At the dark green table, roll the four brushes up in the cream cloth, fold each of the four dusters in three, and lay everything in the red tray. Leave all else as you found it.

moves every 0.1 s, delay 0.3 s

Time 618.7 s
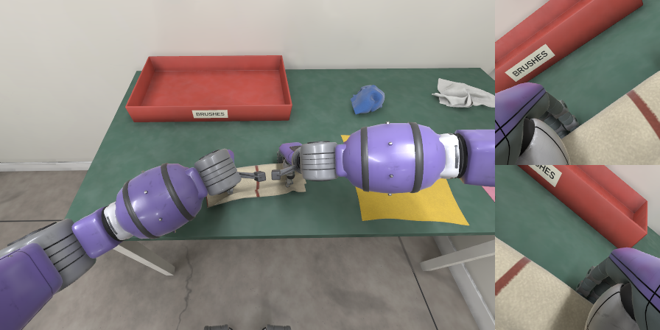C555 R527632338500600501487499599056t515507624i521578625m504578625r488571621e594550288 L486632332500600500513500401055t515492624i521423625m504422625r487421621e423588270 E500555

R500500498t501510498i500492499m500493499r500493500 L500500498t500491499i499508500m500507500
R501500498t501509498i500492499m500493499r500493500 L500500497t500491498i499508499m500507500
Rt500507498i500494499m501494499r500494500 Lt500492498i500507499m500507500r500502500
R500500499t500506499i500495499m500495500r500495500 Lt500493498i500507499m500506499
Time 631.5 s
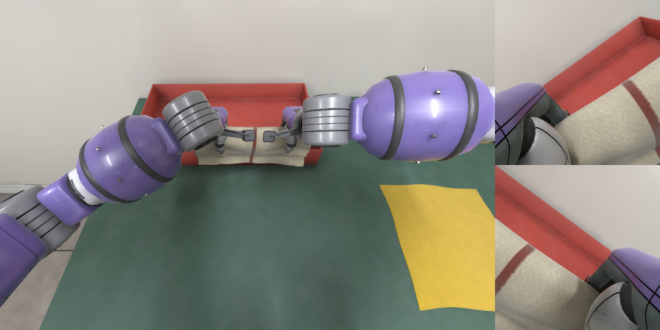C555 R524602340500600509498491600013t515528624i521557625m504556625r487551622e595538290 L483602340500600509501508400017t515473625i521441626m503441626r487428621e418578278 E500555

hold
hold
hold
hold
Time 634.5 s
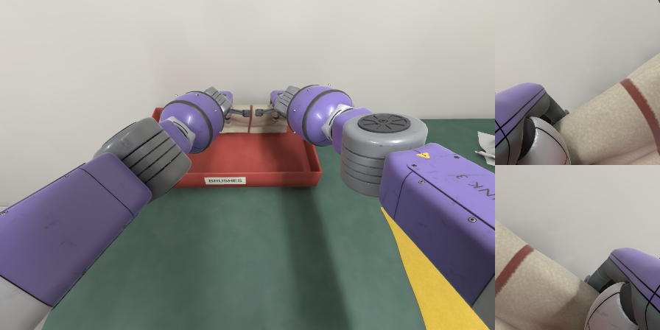C550 R523618407500595530499470595013t515528624i521557625m504556625r487551622e543554302 L482618407500595531500531405013t515471625i521442625m504443626r487428621e465555300 E500550

hold
Lm500502499
Lt500498499i500502500
hold
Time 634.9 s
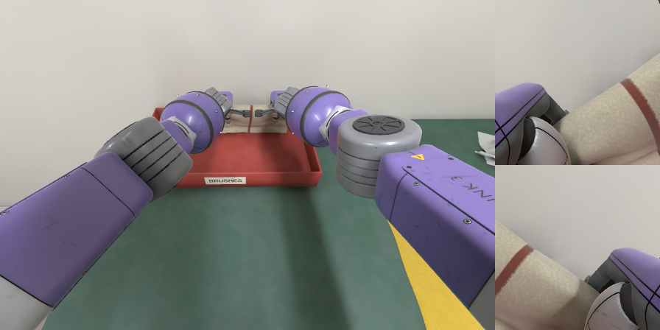C550 R523618408500595531500469595014t515528624i521556625m504556625r487551622e543554302 L482618407500595531500531405013t515470625i521443625m504443626r487428621e465555300 E500550

hold
hold
Lt500497500
hold
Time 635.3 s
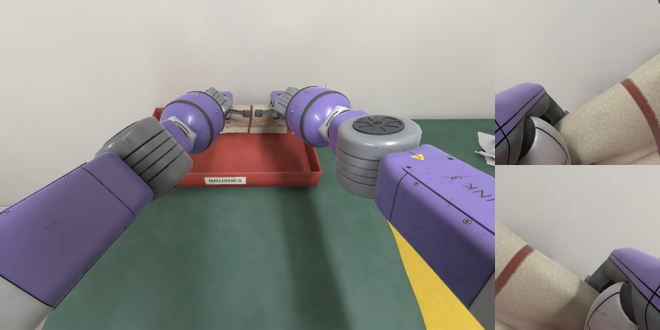C550 R523618408500595531500469595014t515528624i521556625m504556625r487551622e543554302 L482618407500595531500531405012t515470625i521443626m503444625r487428621e465555300 E500550

hold
hold
hold
hold
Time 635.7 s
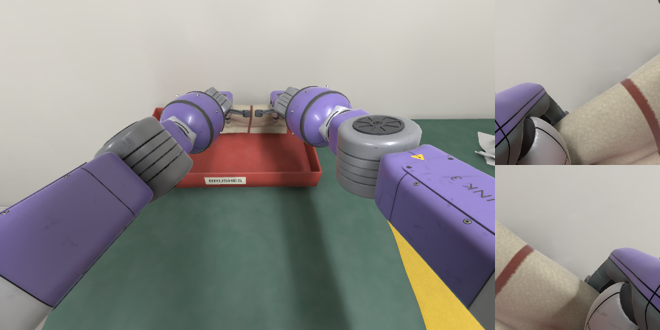C550 R523618408500595531500469595014t515528624i521556625m504556625r487551622e543554302 L482618407500595531500531405012t515470625i521443626m503444625r487428621e465555300 E500550

hold
R500501499 L499500500501500500500
R500503498501500500500 L499503500502500500500e492507499
R500505498502500500500 L500505499502500500500e490510498
R501506498502500500500 L500507498502500500500e494508498
R501506498502500500500 L500506499502500500500e499505498
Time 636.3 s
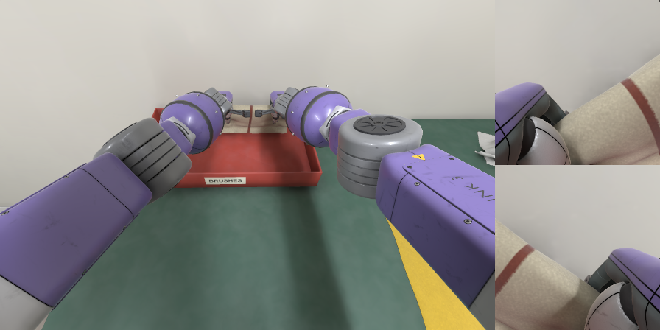C550 R523618407500595532499468595014t515528624i521557625m504556625r487551622e544554302 L482618407500595532500532405012t515470625i521443626m503444625r487428621e463557300 E500550

R500505497502500500500 L500505500503500500500e502502498
R501507496503500500500 L500506499e499504498
R501506497 L500504498503500500500e494507498
R500506497502500500500 L500505497e490509497
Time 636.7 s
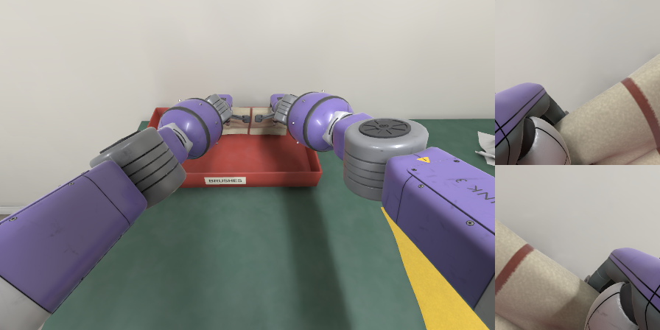C550 R523620406500594535499465594014t515528624i521557625m504556625r487551622e546556301 L482621407500594535501535406012t515470625i521443626m503444625r487428621e462559299 E500550

R499504497503500500500 L499505497502500500500e489509497
R499505496 L500505497502500500500e491508498
R500503496 L501504496e493505498
R500504496 L500504496e494503498
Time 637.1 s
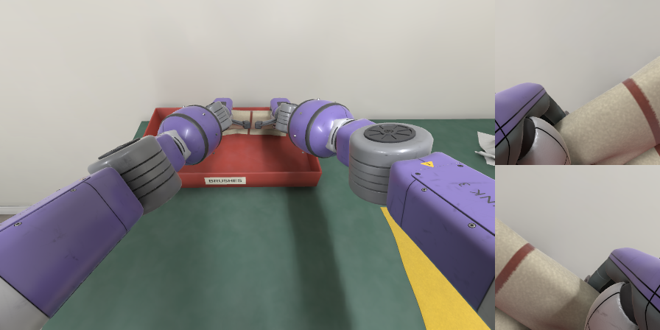C550 R523623406500593538499462593014t515528624i521557625m504556625r487551622e548557301 L482622406500593538501538407012t515470625i521444626m503444625r487428621e460561298 E500550

R500505496 L500504496499500500500e495503499
R500504496499500500500 L500504496
R500503495 L500504496
R500503495 L500504495
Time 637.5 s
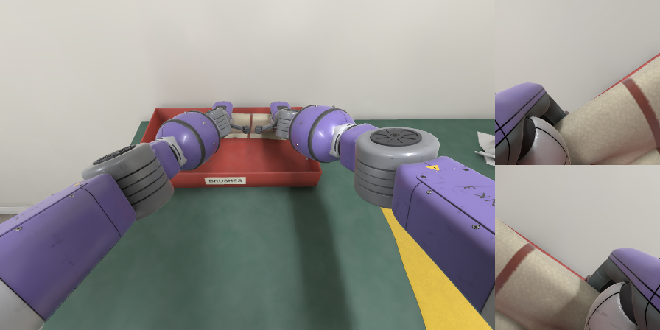C550 R523625404500592539500461592014t515528624i521557625m504556625r487551622e550559300 L482624405500592539501539408012t515470625i521444626m503444625r487428621e457564297 E500550

R500504495 L500504495499500499500
R500503495 L500503495
R500503495499499500500 L500503495
R500503495 L501503495
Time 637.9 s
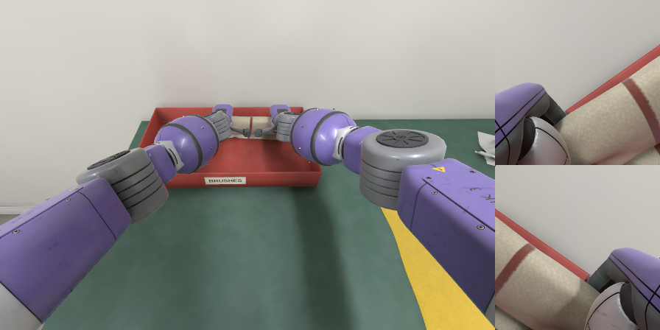C550 R523626402500593538500462593014t515528624i521557625m504556625r487551622e553559300 L482626402500592538501538408012t515470625i521444626m503444625r487428621e454566296 E500550

R500503495499500500500 L500503495499500500500
R500503495e504497501 L500503495
R500503495498500500500 L500503495498500500500
R500502495498500500500 L500502495498500500500
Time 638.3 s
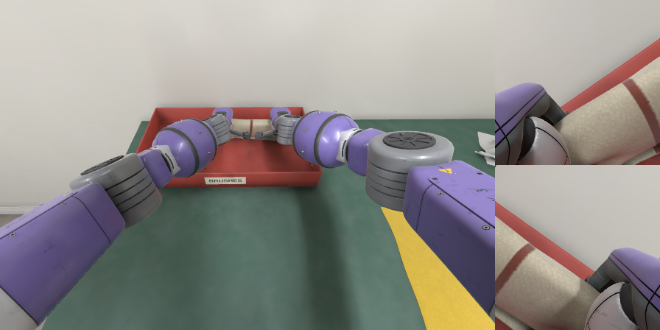C550 R523628400500593537499463593014t515528624i521557625m504556625r487551622e556560299 L482628400500593537501537407012t515470625i521444626m503444625r487428621e451568295 E500550

R500502495497500500500 L500502495497500500500
R500502495 L500503495497500500500
R500502495497500500500 L500502495497500500500
R500503495497500500500 L500503494497500500500
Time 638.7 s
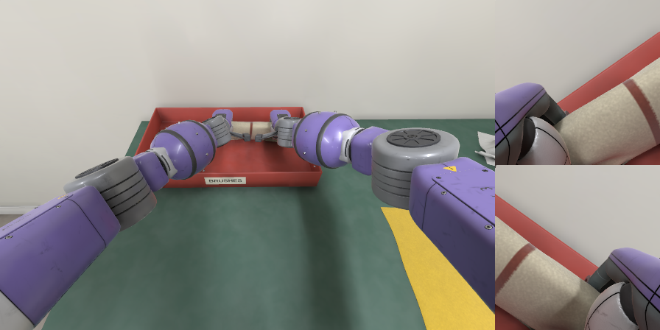C550 R523629398500594535499465594014t515528624i521557625m504556625r487551622e557559300 L482629398500593535501535407012t515470625i521443626m503444625r487428621e449569295 E500550

R500502495497500500500 L500503494497500500500
R500502495497500500500 L500503495497500500500
R500501495497500500500 L500503495497500500500
R500501495497500500500 L500504495497500500500
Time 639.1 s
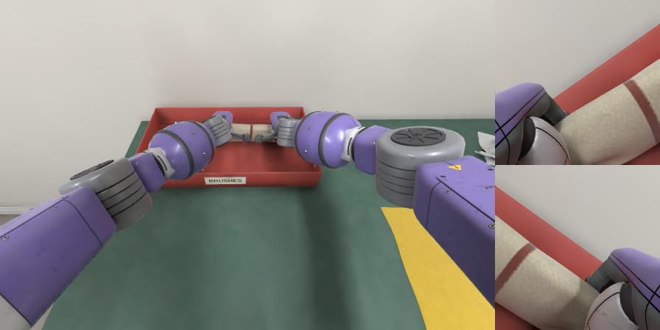C550 R523630395500595531499469595014t515528624i521557625m504556625r487551622e558558300 L482630396500595531501531405013t515471625i521443626m503443626r487428621e447569295 E500550

R500501495497500500500 L500503494497500500500
R500502495497500500500 L500502495497500500500
R500502495497500500500 L500502495496500500500
R500502495496500500500 L500502495496500500500
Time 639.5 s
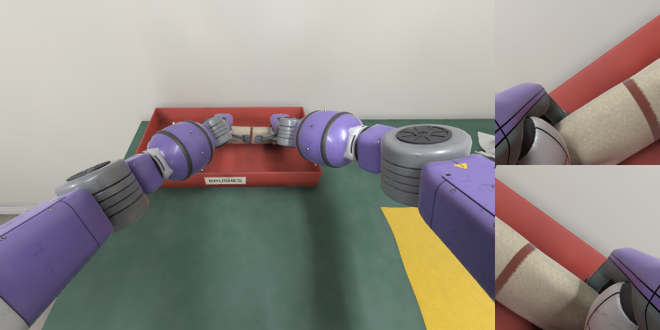C550 R523631393500596526499474596013t515529624i521557625m504556625r487551622e560557300 L482631394500596527501527404013t515471625i521443626m503442626r487428621e446570294 E500550

R500501495496500500500 L500502495496500500500
R500501494496500500500 L500502495496500500500
R501501495496500500500 L500501495496500500500
R501501496496500500500 L500500496497500500500
